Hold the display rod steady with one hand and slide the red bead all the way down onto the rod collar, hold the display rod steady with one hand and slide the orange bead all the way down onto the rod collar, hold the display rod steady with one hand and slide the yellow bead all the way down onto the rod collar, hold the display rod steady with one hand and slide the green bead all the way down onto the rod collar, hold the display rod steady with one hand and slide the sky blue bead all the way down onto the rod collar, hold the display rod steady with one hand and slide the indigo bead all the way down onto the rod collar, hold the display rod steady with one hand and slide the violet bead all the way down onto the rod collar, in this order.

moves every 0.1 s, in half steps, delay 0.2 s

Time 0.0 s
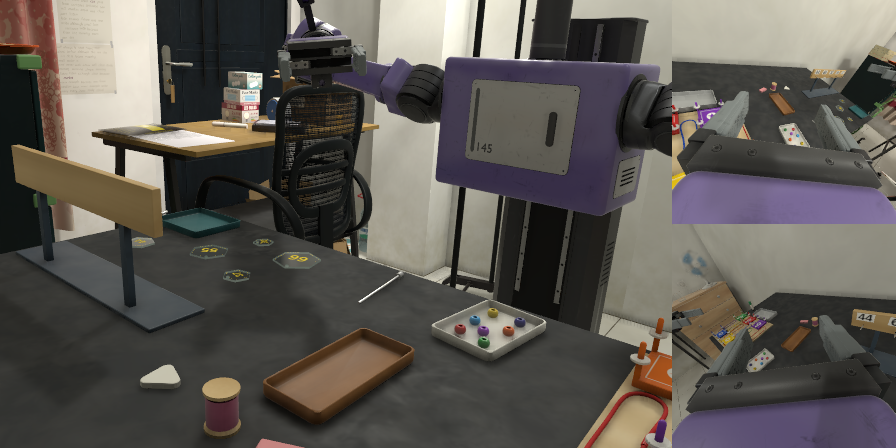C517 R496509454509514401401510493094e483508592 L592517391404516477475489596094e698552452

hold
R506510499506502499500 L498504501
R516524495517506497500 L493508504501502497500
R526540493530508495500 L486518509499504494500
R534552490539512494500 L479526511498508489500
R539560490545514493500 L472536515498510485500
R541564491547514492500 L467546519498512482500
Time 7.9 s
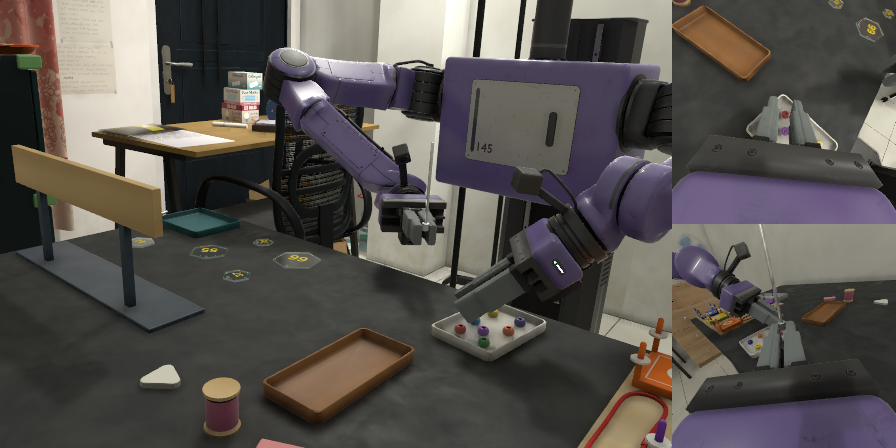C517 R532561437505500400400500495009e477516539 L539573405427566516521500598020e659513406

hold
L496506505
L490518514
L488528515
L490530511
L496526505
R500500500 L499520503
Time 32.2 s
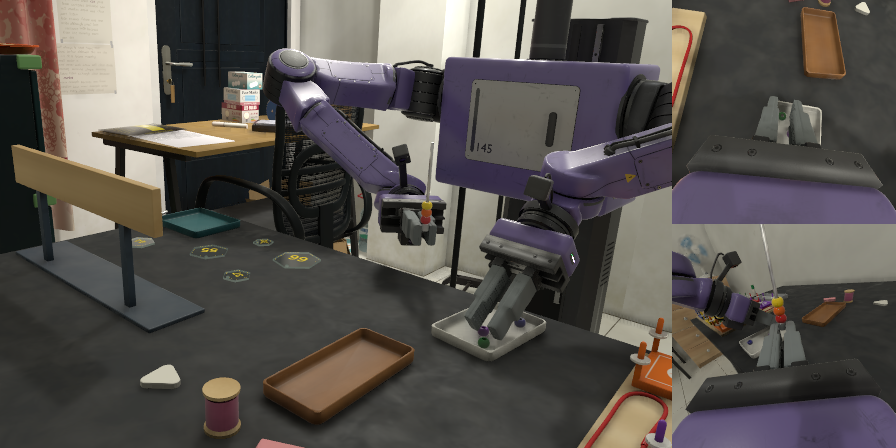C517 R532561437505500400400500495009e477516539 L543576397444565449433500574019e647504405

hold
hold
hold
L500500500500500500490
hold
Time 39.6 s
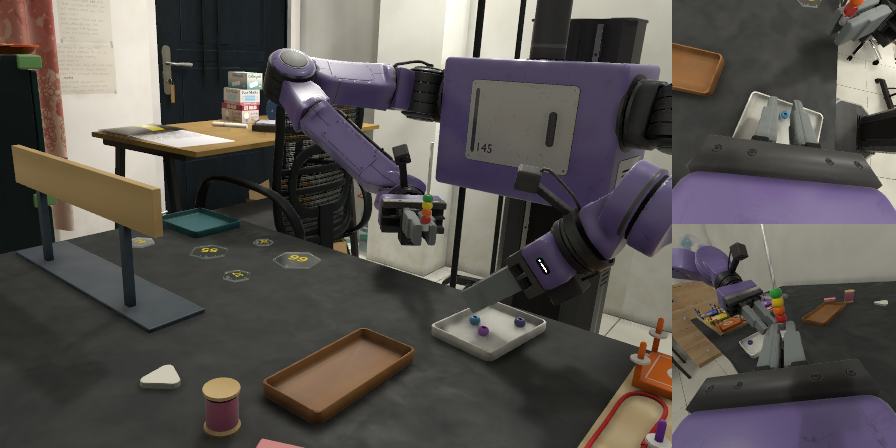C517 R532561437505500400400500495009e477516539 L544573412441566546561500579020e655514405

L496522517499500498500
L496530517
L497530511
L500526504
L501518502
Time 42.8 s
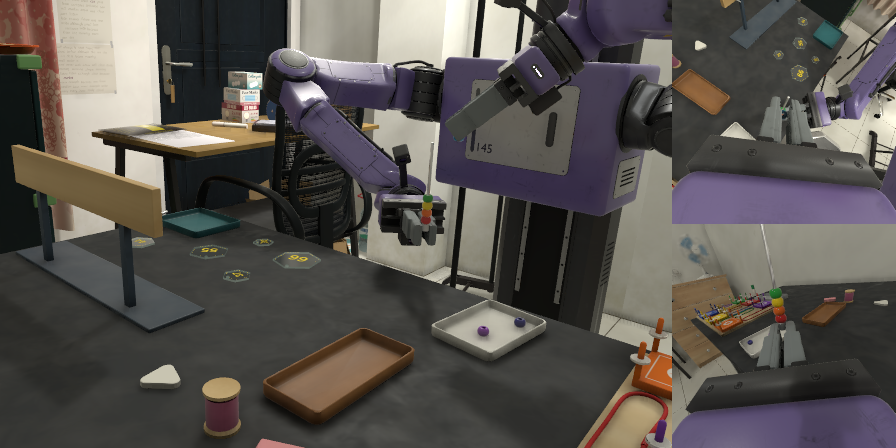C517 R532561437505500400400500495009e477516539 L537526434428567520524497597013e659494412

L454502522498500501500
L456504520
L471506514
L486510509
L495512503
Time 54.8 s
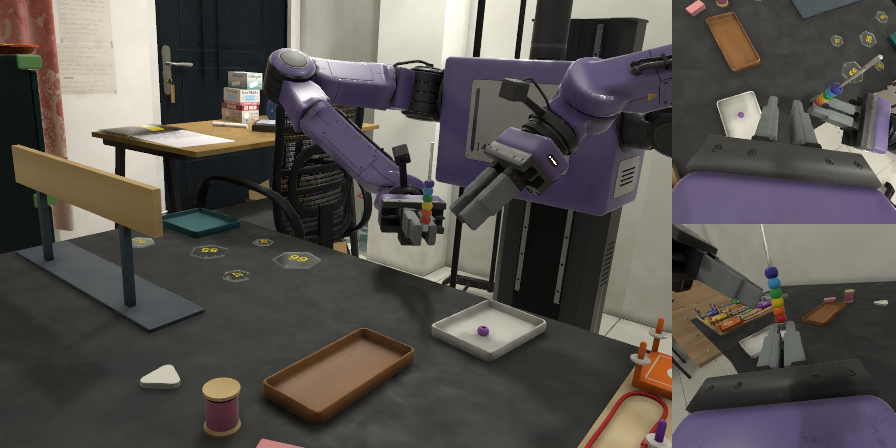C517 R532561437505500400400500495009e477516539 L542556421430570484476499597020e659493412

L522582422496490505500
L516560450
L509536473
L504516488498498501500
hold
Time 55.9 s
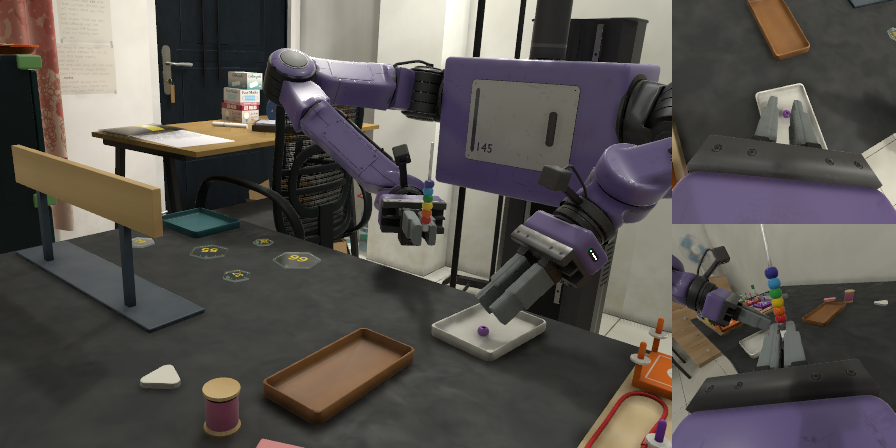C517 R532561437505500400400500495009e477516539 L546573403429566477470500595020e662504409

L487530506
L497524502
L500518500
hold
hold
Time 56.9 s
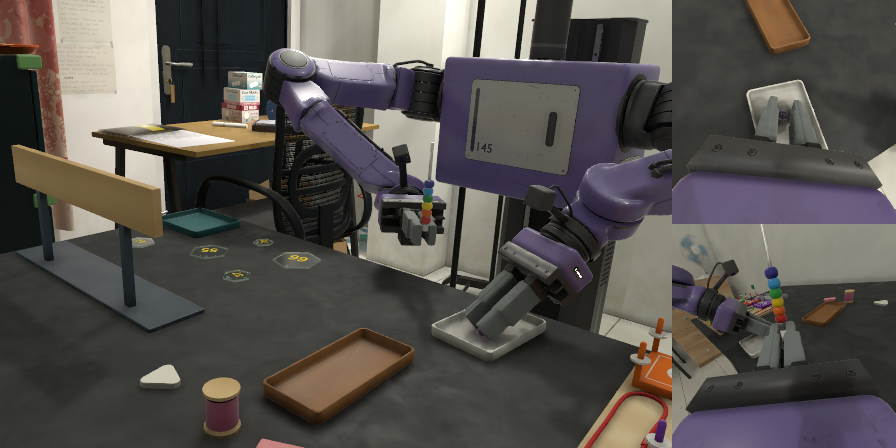C517 R532561437505500400400500495009e477516539 L544579405429566477470500595013e658506407

L501496502500500500495
L501482502
L499460503
L497428511500502500500
L495402522502506499500
L492386540502508499500e514436529
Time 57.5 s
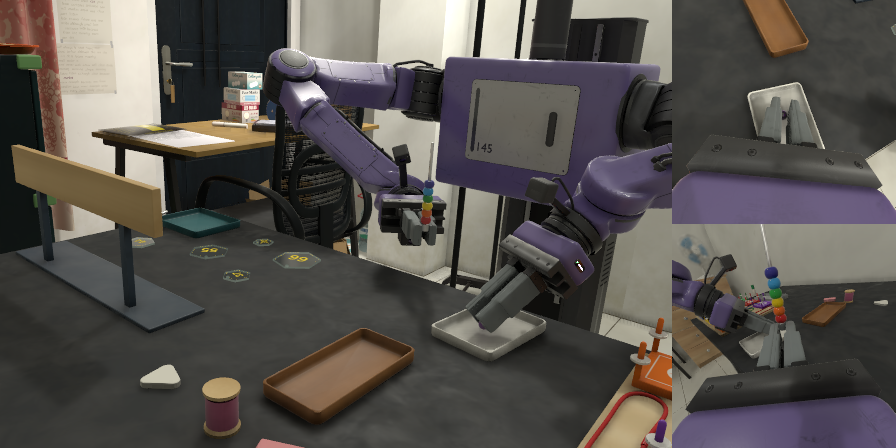C517 R532561436505500400400500495009e477516539 L544576405429566477470500595013e659505408

L488380557503510501500e510432531
L487380570503510501500e504436533
L486382575502510499500e503440531
L485382578502510499500e500456523
L485384581502510499500e497466518
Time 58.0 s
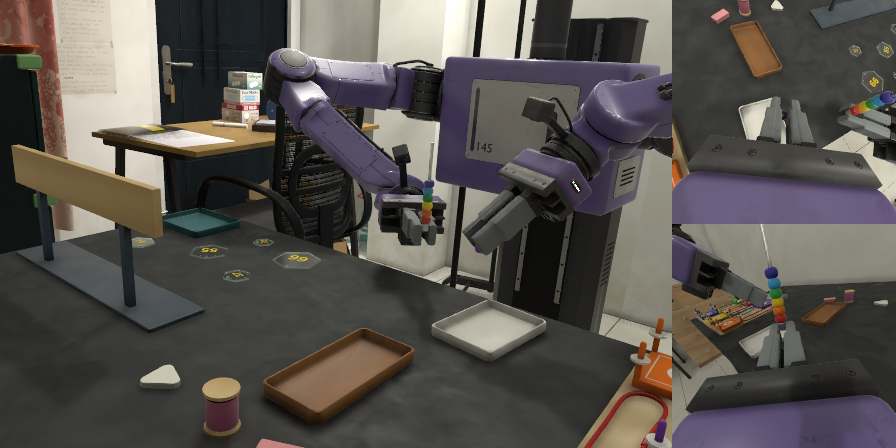C517 R532561437505500400400500495009e477516539 L542551415427566482475499597013e662491414

L484390583504510500500e490476511
L484398583504510500500e484478508
L486418575e481476507
L487440562
L492464540500504500500
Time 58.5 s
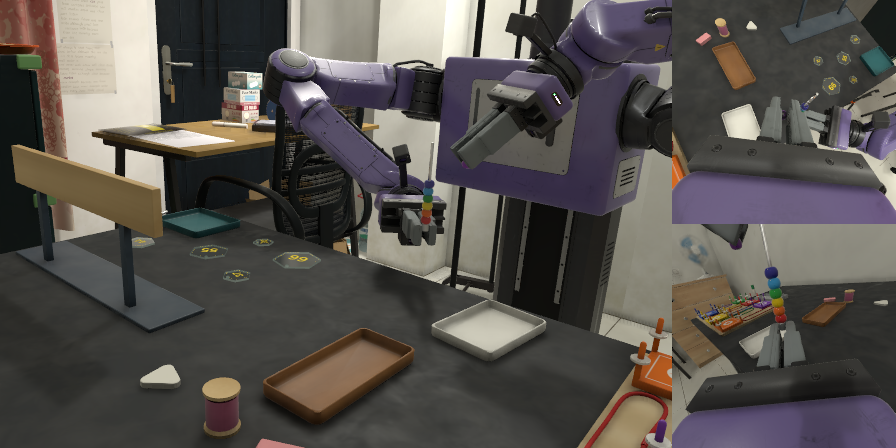C517 R532561437505500400400500495009e477516539 L539531429427567487480497598013e661486417

hold
hold
hold
hold
hold
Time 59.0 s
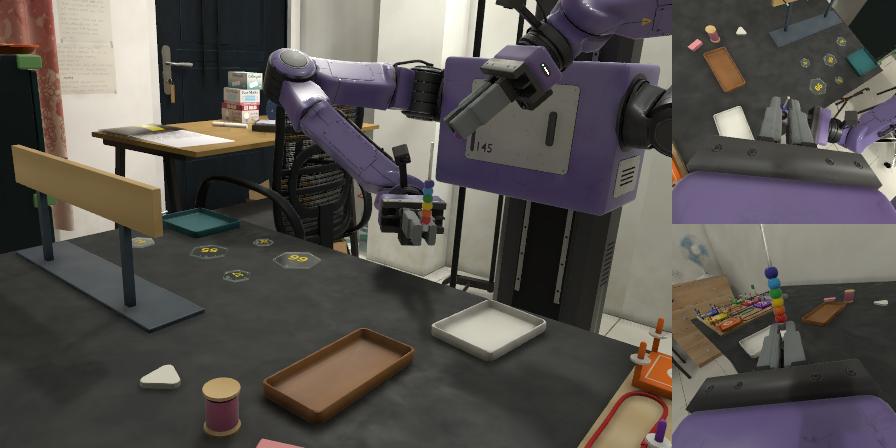C517 R532561437505500400400500495009e477516539 L538525436427567489483497598013e658483418

L479502501
L461502501501500502500
L449504501
L453506501
L468506501
L484508501
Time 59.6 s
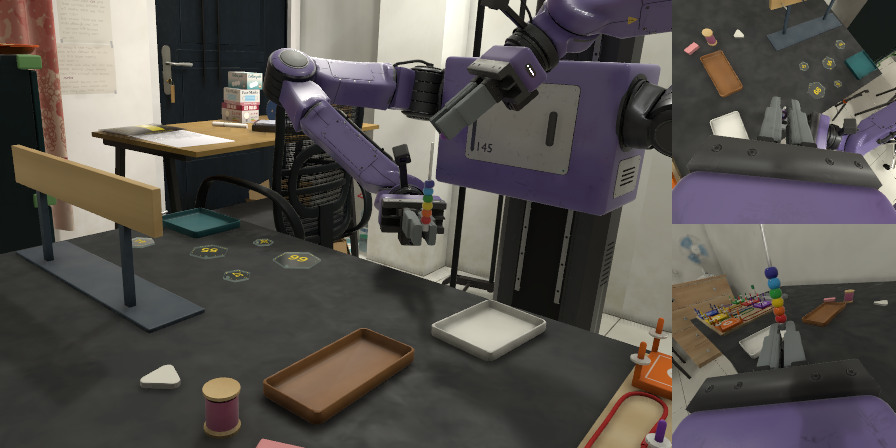C517 R532561437505500400400500495009e477516539 L532526436427567489483497598013e653480418

L496512500
L500518500
L501532502
L501546502
L501556502
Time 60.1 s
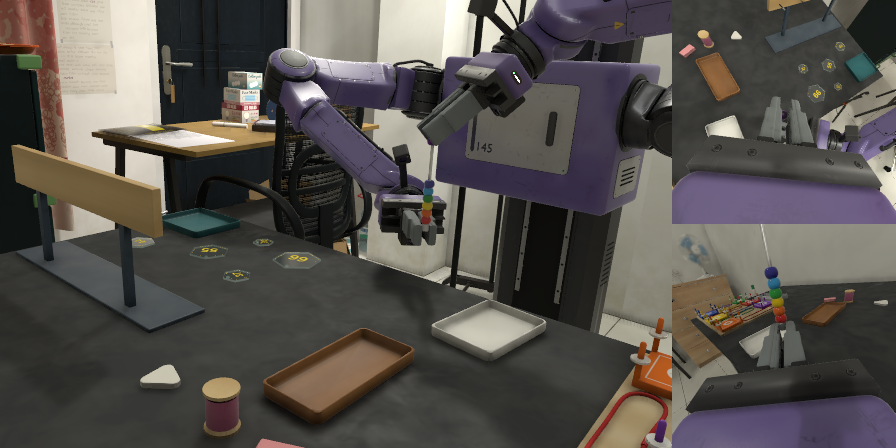C517 R532561437505500400400500495009e477516539 L529528436426567489483497598013e649479418

L499558503
L501546502
L501532502
hold
hold
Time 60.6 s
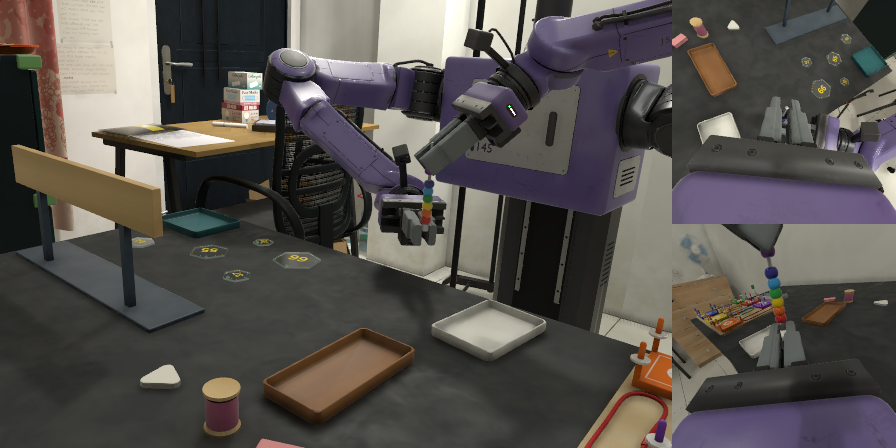C517 R532561437505500400400500495009e477516539 L529539436426567489483497598013e647481416

hold
hold
L500500500500500500510
L500500500500500500509
hold
hold
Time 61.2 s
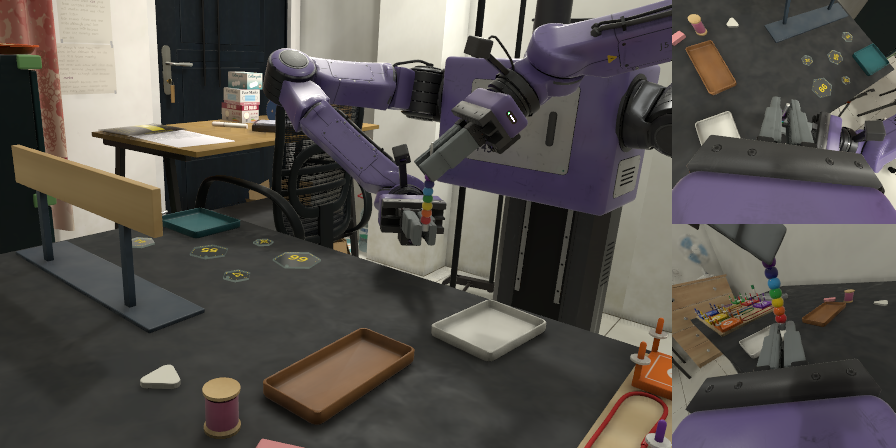C517 R532561437505500400400500495009e477516539 L529540437426567489483497598020e646481415

L503500501
L519498504
L540496503
L557494490
R501500502502500499500 L567492467
R497506507514504496500 L564492433500502500500
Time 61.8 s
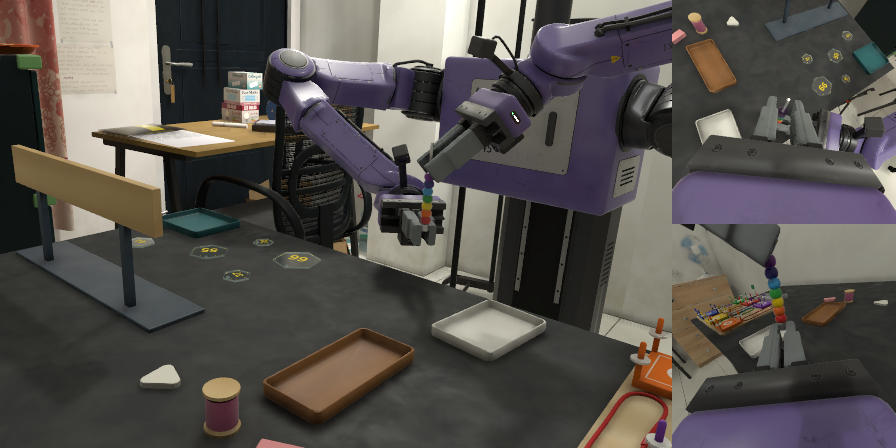C517 R532561437505500400400500495009e477516539 L533539437426567489483497598022e652483415

R494512513528510492500 L559492402498504501540
R494516520540514489500 L555492378498506501540e589606496
R494518525546516487500 L555490366498506501540e580608499
R495520527549518488500 L556492361498504501540
R494520528549518488500 L556492363498504501532
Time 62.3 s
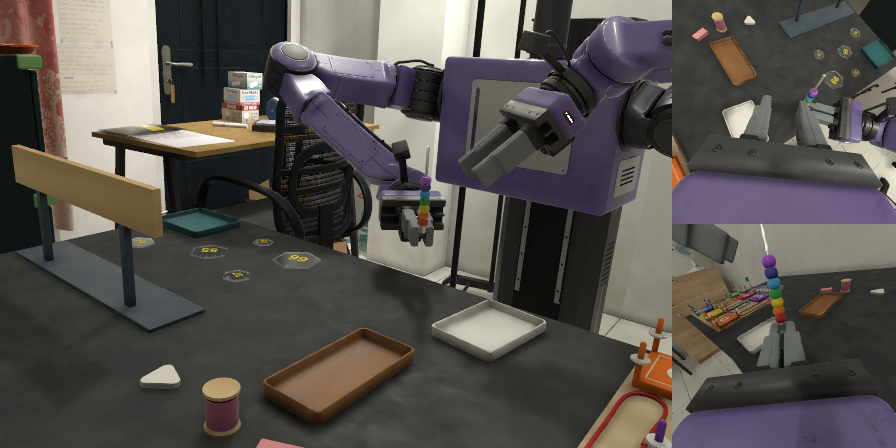C517 R531563438501511401400504499009e477512540 L544538424426566490484497599052e667495415

R494520528549518488500 L547494383
R491518527549518488500 L537494408498504501500
R493518526550518485500 L523496443
R493516526550518485500
R493516526550518485500
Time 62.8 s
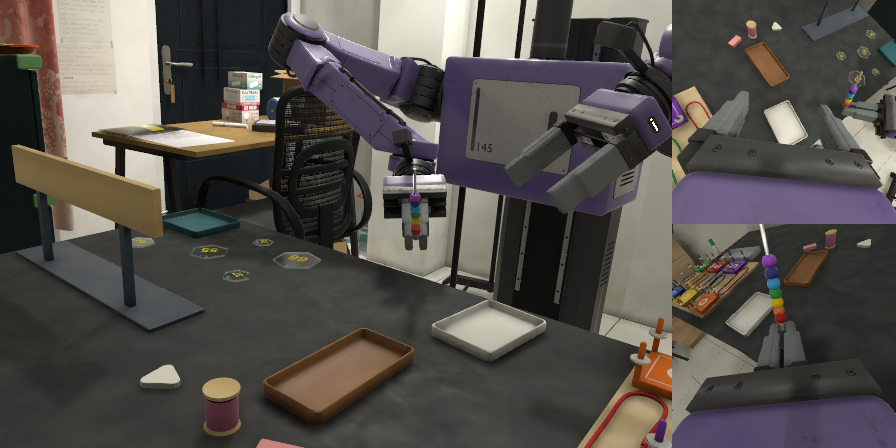C517 R530567443492542410401510513009e481498540 L553536399425565492488498599094e677511416

R493516526549518488500
R494518525549518488500
R495518522548518486500
R497518521550518485500
R497518518550518485500
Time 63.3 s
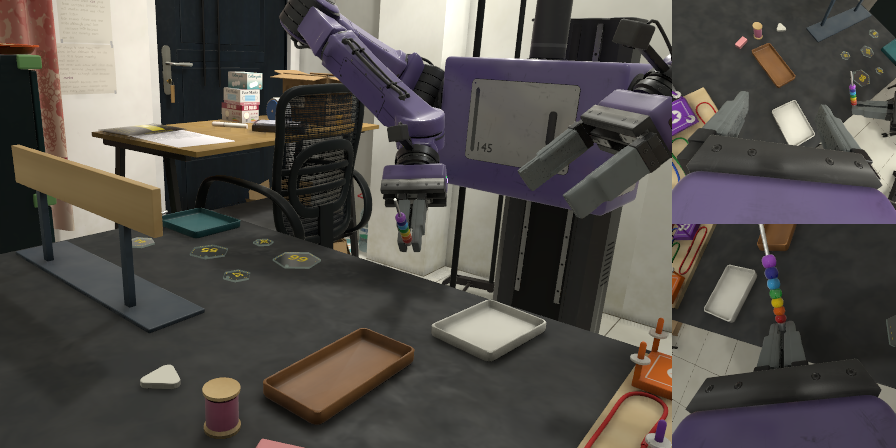C517 R528570448488570430405511528009e487486539 L555536396424565492488498599094e678512416

R499520517550518485500
R500520514548518486500
R501522513548516486500
R502522511548516486500
R503522508548516486500
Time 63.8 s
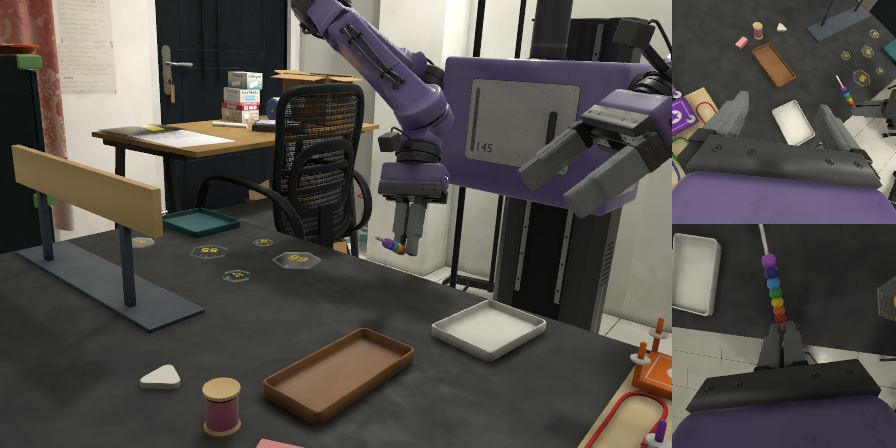C517 R527574452488592461411507545009e493482532 L555536396424565492488499599094e678512416

R503522505544516487500
R504528502531512490500
R503530501
R501528502510502496500
R500518500507500496500
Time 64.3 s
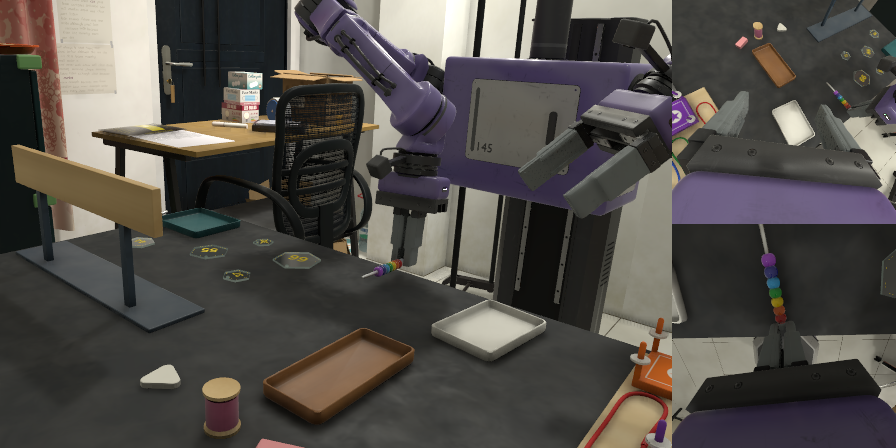C517 R527578453494599489416501554009e494486525 L555536395425565492488498599094e678512416

R499510498507500496500
R498506497507500496500
hold
R497502499
hold
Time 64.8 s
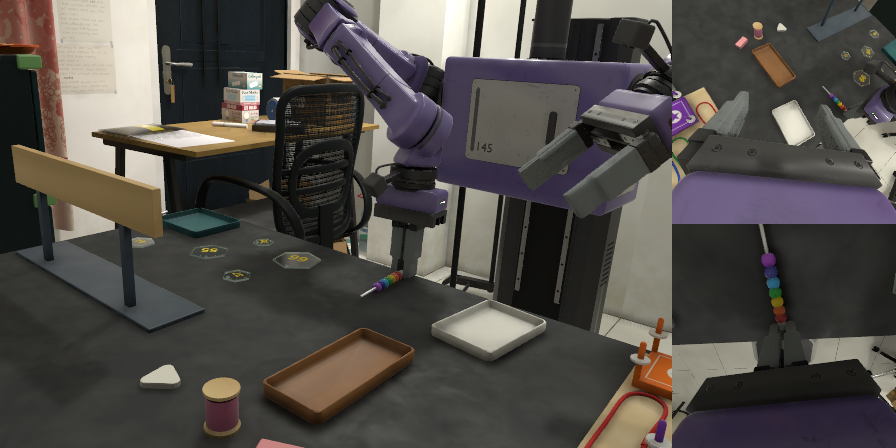C517 R528582453497600495416500555009e494489521 L555536396424565492488498599094e678512416

hold
hold
R500502500500500500510
R500502500500500500509
R500498500
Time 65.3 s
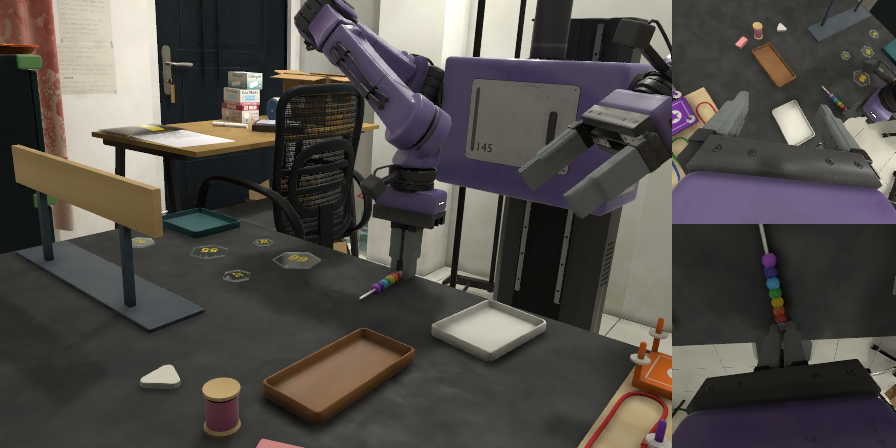C517 R527582452497600496416500555009e494489521 L555536396424565492488498599094e678512416

R500484500
R499466498498500501500
R494446501489494505500
R489434505478488509540e498454553
R479432511468484513540
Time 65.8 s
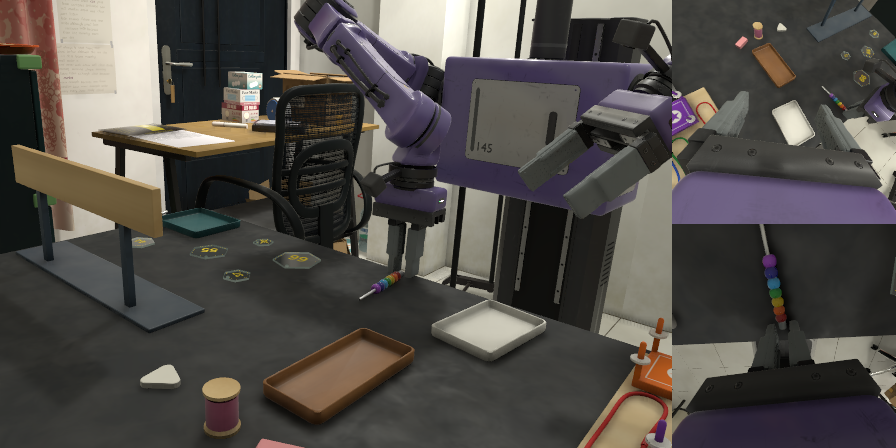C517 R527581452497600496416500555018e495489522 L555536395424565492488498599094e678512416

R470434519462482515540
R463440528462480515540
R459444533460480516540
R457446534460480516540
R457448534460480516540
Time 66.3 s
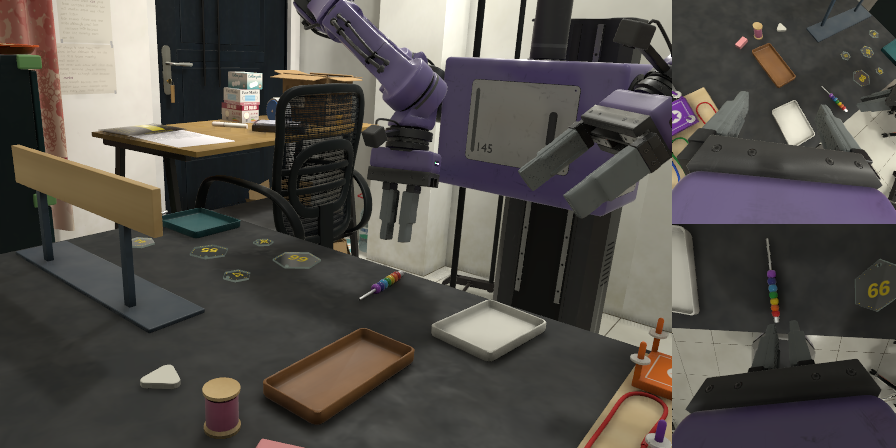C517 R523568455491596475411503546018e492480536 L555536396424565492488498599094e678512416

R463452531465482515538
R469458526470484512500
R481472519
hold
R495494503497498502500
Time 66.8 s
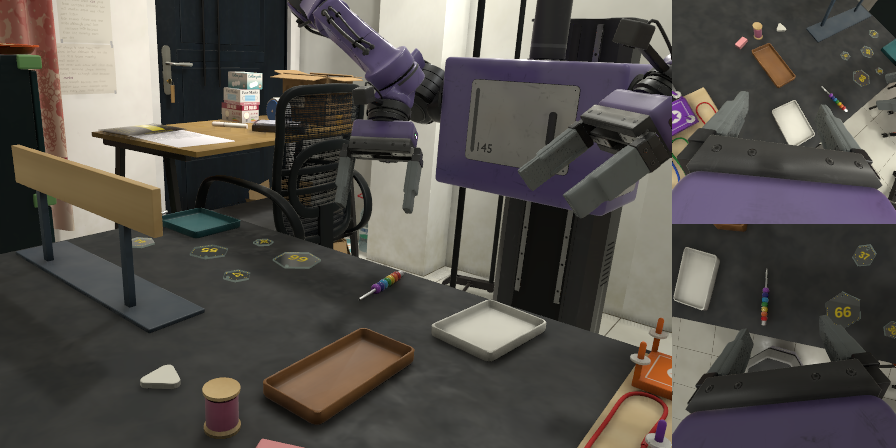C517 R515558461486586450406504533094e488479558 L555536396424565492488498599094e678512416

hold
R500500500
hold
hold
hold
